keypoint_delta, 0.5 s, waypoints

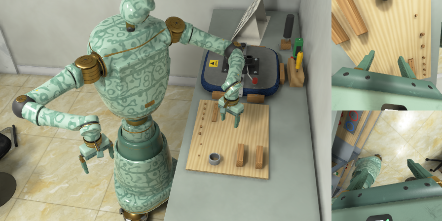R -342 1164 1022, 0 100 1, -78 0 -63, 110. L 228 1245 1317, 0 100 0, -71 0 70, 66. Base. Camera 1367, -4 66 75, 100 6 0

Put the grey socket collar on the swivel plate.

R500500500500500500500500500 L415536355501501498501500498 B500500500
